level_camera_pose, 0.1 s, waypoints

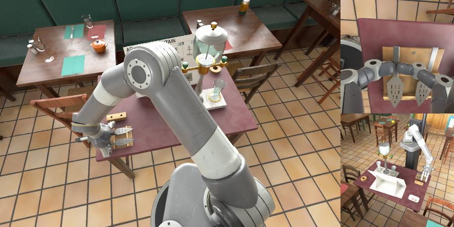R -319 817 301, -2 100 6, -21 -6 98, 2, tips 0 -16 157, 30 116 164, 0 10 159, -30 117 163. Base. Camera 1585, 0 86 51, 100 0 0
R420704325498600506479494598002t500500500i500500500m500500500r500500500 B500500500

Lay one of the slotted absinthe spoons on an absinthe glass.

R422695326499600505480495598000t500502500i500492505m500497498r500490507
